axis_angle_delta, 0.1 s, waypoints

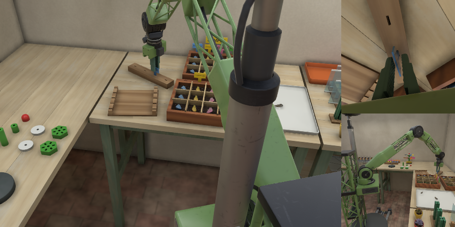R 994 120 53, 0 0 -100, 59 -81 0, 16. Base. Camera -363 368 831, 78 -19 -60, -23 -97 1

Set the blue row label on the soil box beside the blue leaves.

position: 0.0 0.0 0.0
base: 0.0 0.0 0.0
